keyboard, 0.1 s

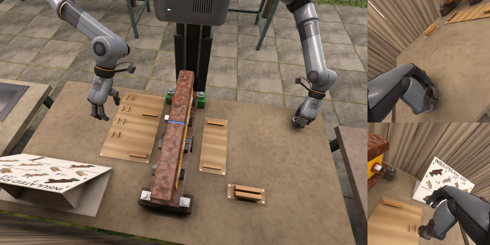R -278 583 405, 1 100 0, -48 0 -88, 57, tips 17 10 123, 27 83 124, 6 84 124, -13 40 66. L 552 780 478, 0 100 0, 32 0 95, 33, tips 17 -18 124, 25 -67 125, 6 -68 124, -13 -40 67. Base. Camera 795, 0 86 51, 100 0 0

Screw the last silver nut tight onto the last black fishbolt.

L> r7 x18 thumb 1 -7 -3 index 0 4 -2 middle 0 4 -2
